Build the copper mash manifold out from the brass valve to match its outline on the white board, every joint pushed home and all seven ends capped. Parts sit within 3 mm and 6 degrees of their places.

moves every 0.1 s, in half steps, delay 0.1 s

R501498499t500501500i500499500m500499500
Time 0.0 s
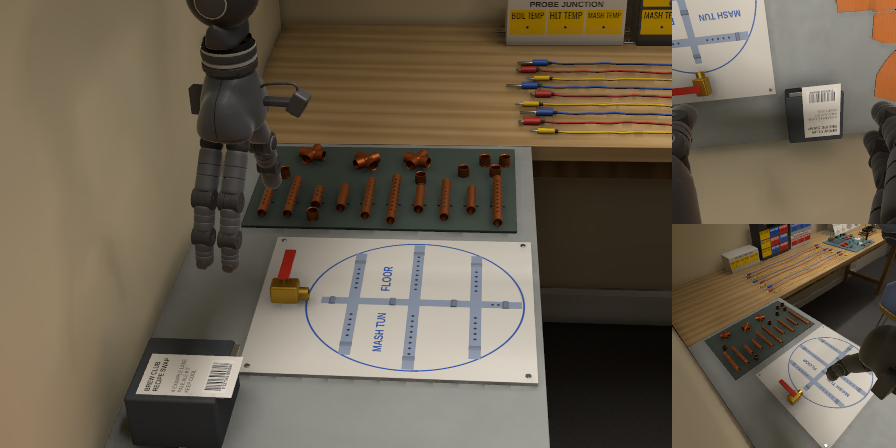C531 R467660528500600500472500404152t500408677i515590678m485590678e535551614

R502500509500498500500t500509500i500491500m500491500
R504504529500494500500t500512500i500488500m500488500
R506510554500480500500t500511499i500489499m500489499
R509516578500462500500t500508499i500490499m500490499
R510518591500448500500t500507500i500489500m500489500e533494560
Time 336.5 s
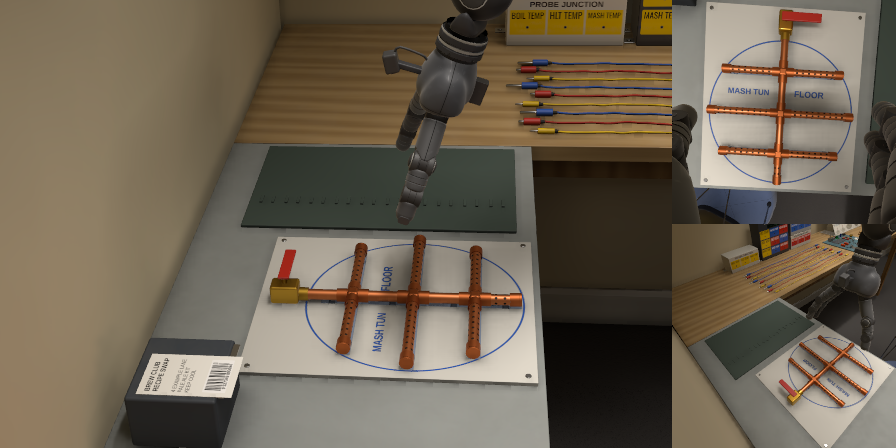C531 R516671570467594504512500599152t500408676i515590678m485591678e617560642

R502498497
hold
hold
hold
hold
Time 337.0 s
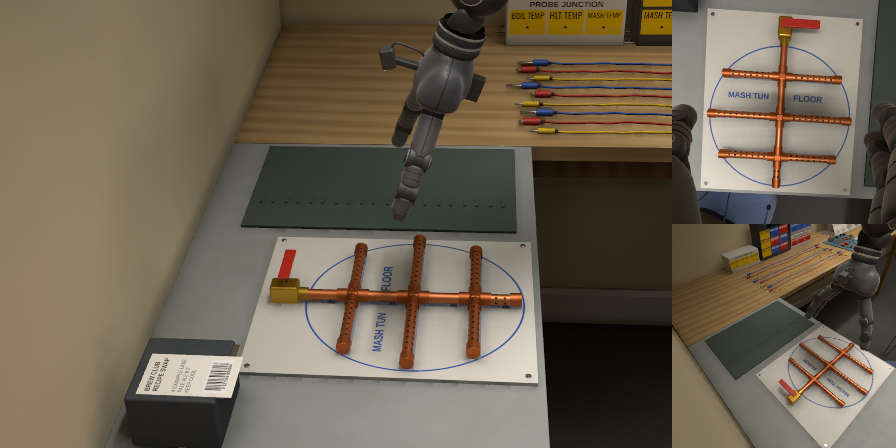C531 R516671570466594504512500599152t500408677i515590678m485591678e617560642

hold
hold
hold
hold
hold
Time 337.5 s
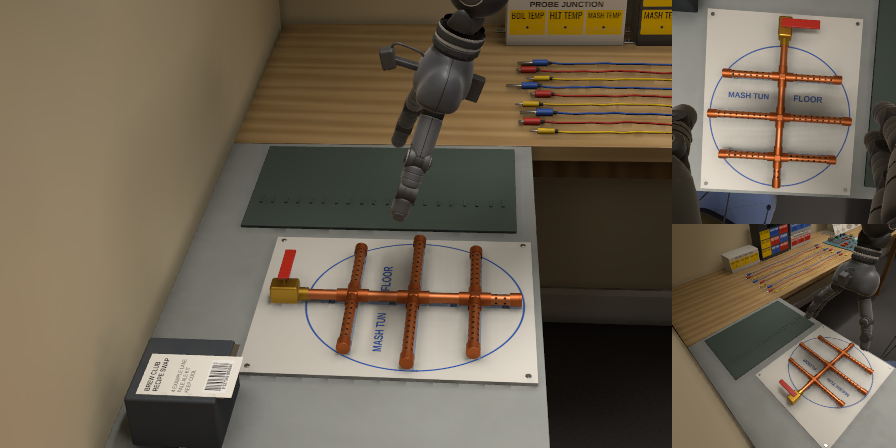C531 R516671570466594504512500599152t500408677i515590678m485591678e617560642

hold
hold
hold
hold
hold
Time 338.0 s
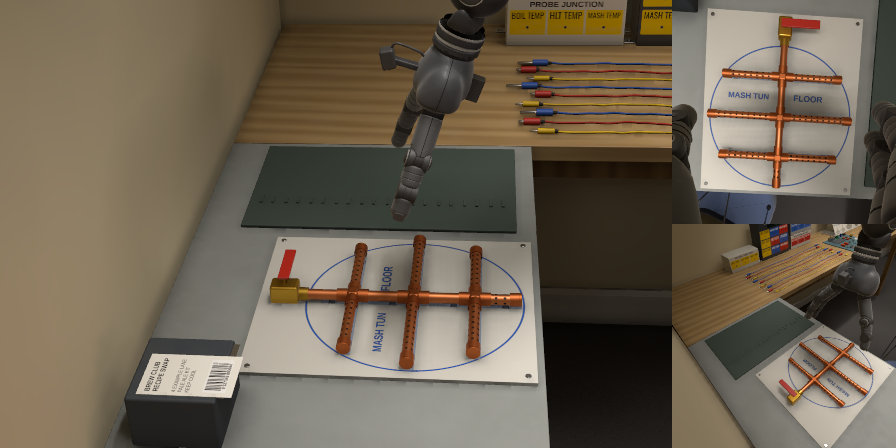C531 R516671570466594504512500599152t500408677i515590678m485591678e617560642

done
